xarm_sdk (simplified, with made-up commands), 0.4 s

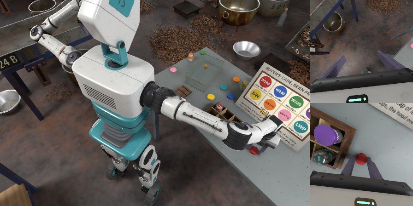R 283 -671 14, 0 0 -100, -6 -100 0, 45. L 366 424 321, 26 15 -95, 50 -87 0, 128. Base. Camera -435 -537 1109, 51 35 -78, 53 -84 -3
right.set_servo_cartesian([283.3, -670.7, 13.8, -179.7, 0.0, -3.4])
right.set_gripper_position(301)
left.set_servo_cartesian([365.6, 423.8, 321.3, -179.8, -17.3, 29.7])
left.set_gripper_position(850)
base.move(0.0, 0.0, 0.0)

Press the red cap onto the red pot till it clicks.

right.set_servo_cartesian([287.6, -663.4, 53.0, -179.8, -0.1, -3.4])
right.set_gripper_position(236)
left.set_servo_cartesian([365.6, 423.7, 321.4, -179.9, -17.3, 29.7])
